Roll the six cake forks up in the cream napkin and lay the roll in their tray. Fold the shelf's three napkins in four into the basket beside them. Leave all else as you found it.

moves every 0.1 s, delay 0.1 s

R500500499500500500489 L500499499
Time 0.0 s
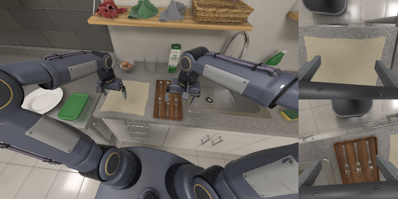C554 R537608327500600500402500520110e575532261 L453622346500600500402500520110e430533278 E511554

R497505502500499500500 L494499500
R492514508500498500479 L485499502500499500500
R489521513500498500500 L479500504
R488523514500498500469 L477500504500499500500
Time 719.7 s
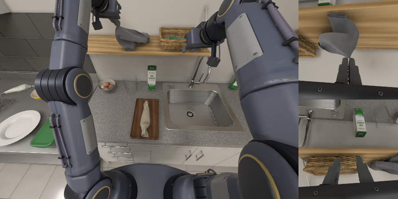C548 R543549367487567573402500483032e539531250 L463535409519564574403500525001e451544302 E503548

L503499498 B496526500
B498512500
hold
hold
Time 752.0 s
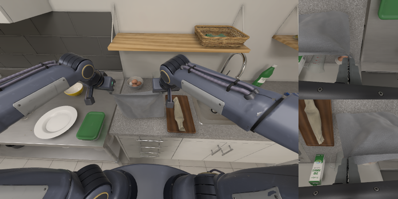C548 R517593349495586550401500490002e559530253 L453593351507587549401500515001e418537250 E503548

R500500499
hold
hold
hold
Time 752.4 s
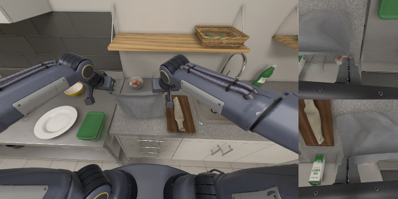C548 R517593349495586550401500490002e559530253 L453593351507587549401500515001e418537250 E503548

hold
hold
hold
hold
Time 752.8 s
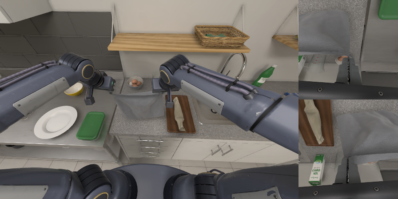C548 R517593349495586550401500490002e559530253 L453593351507587549401500515001e418537250 E503548

hold
hold
hold
R497509497499502500500 L497507498499500500500
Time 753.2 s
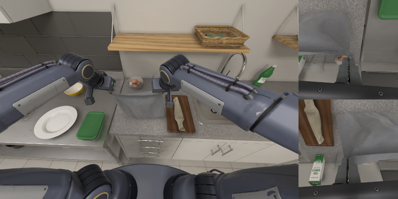C548 R517593349495586550401500490002e559530253 L453593351507587549401500515001e418537250 E503548

R494518495498503500500 L493514496498499500500
R493521496497504500500 L491516496498499500500
R495517498498503500500 L493513498498499500500
R498514503499502500500 L497512502
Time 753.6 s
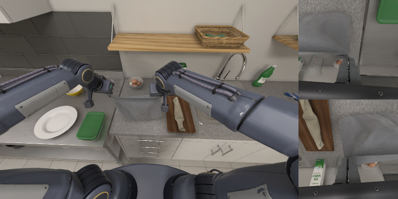C548 R514600348497588548400500494002e555529254 L450598351507588547401500514001e419537250 E503548

R500512507 L500510507
R501510513 L501509513
R502508518 L501508518
R502508520 L502508520
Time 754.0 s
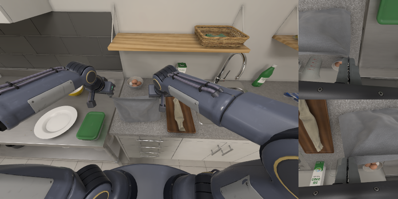C548 R514605352498588547400500495002e550530257 L449603355507588546401500513001e421535254 E503548

R502509521 L503509521
R502510520 L502511520
R502511519 L501512519
R501513518500500500500 L501513518
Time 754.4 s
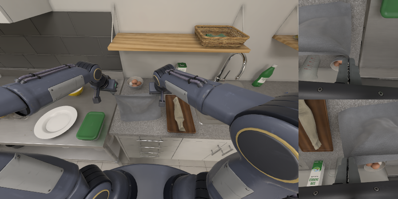C548 R514610361498588547400500495002e544531264 L450608364506588546401500513001e427534263 E503548

R501513518 L501513518
R502515519 L502514519
R502515519 L502514519
R502516520 L502516520
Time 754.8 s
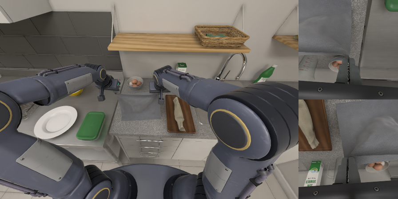C548 R515616370498588547400500495002e540533272 L450614372507588546401500513001e432533272 E503548

R501516520 L501517520
R501518520 L501517520
R502518520 L501518520
R502519521 L502519521
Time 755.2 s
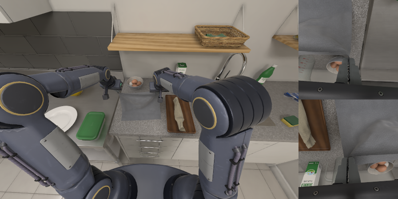C548 R515624379498588547400500495002e536537282 L450622381506588546401500513001e436535283 E503548

R502520522 L502519521
R501521522 L502521522
R501522522 L501522522
R501522522 L502522522
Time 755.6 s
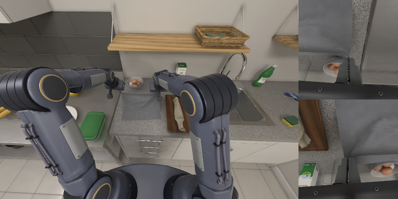C548 R515633388498588547400500495002e533543292 L451631391506588546401500513001e439540294 E503548

R502522523 L502522523
R502523523 L501523523
R502523522 L501523522
R501514513 L501514513
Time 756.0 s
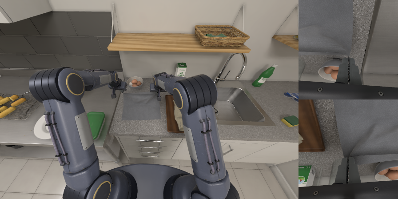C548 R516643398498588547400500495002e531551303 L451641401507588546401500513001e441547306 E503548

R501504504
L501498499
hold
hold
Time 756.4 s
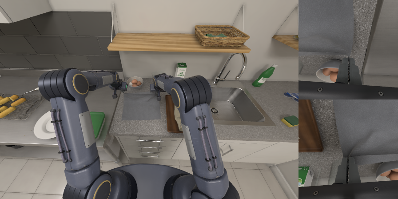C548 R516645401497588547400500495002e531554306 L451644404507588547401500513001e442550310 E503548

hold
R501492494500499500500 L501491490500498500500
R502484489500498500500 L501483481500496500500e508485483
R502482485500497500500 L502482476500496500500
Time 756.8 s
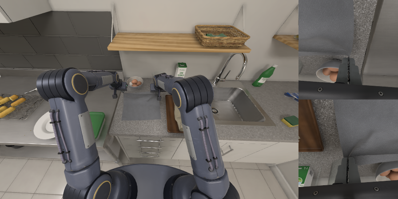C548 R516644399497588547400500494002e532554305 L452642401506588547401501511001e442549308 E503548

R502488485500497500500 L502488477500496500500
R501494485500497500500 L501493478500496501500
R501497484500497500500e502492490 L501497478500496501500
R502502481501498500500 L501503476
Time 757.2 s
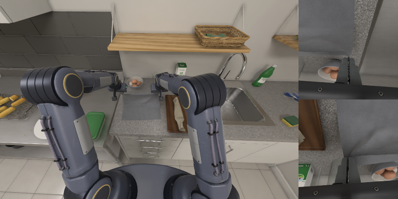C548 R517640394495588547401500490002e535548301 L452637392503588547400500506001e445542300 E503548

R502508478 L501509476501499500500
R501516476502500500500 L501516476502500500500
R501522475 L501522476
R502523476501500500500 L501524477501500500500
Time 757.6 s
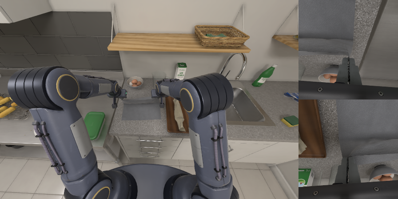C548 R517644385494587549401500488002e534545296 L452642383502587549400500504001e446540295 E503548

R501522477501500500500 L501523478502500500500
R501520479502500500500 L501520479
R501517480 L501518480501500500500
R501515481 L501517481
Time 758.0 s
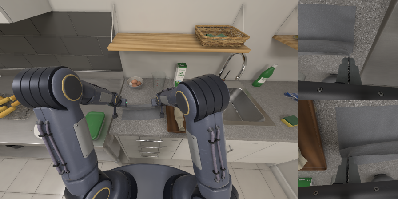C548 R517654376494586551401500488002e531545294 L453652374502586551400500505001e448540296 E503548

R501515482501500501500 L501516482501500500500
R501515483 L501515483
R501515483501500500500 L501515483501500500500
R501513484501500500500 L501514484501500500500
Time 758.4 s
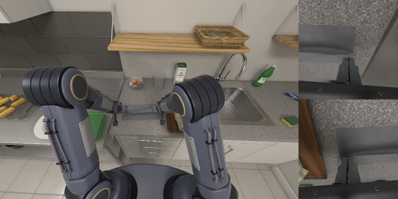C548 R518660369493586551401500488002e529546294 L453659367502586552400500505001e450540297 E503548

R501512486501501500500 L501513485501499500500
R501507491 L501508491501499500500
R501503496501500500500
R500500499
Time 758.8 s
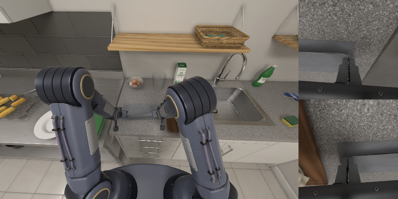C548 R518665364494585553401500489002e525547294 L453664362502585553400500504001e453542300 E503548

hold
hold
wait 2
R501502500502500500500 L500503498503500500500
R501504501505500501500 L500506496505500500500
